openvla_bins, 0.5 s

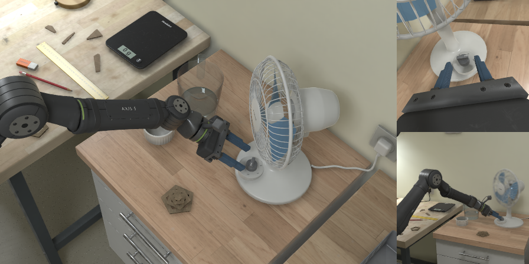R 116 66 1393, 81 51 30, -27 77 -57, 54. Camera 1202, 3 -59 -81

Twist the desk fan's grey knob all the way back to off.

144 138 134 128 128 128 98
